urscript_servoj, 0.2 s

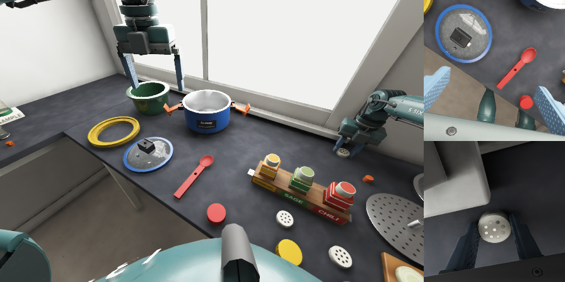R joints 94 43 -115 48 -72 76 -153, 582 -433 14, 0 1 -100, -43 -90 -1, 40. L joints 129 35 -110 84 -60 97 -135, 484 193 280, 0 0 -100, 0 -100 0, 110. Torso joints 307. Base. Camera 112 10 441, 73 9 -67, 12 -99 0
servoj([1.6406, 0.7535, -2.0051, 0.8419, -1.2575, 1.3188, -2.6642]) # right
rq_move(163) # right
servoj([2.2460, 0.6075, -1.9275, 1.4586, -1.0391, 1.6894, -2.3573]) # left
rq_move(0) # left
set_torso([0.307])
set_base([0.000, 0.000, 0.0000])

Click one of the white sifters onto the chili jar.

servoj([1.6762, 0.7709, -2.0050, 0.8802, -1.2665, 1.3433, -2.6435]) # right
rq_move(186) # right
set_base([0.000, 0.000, -0.0001])
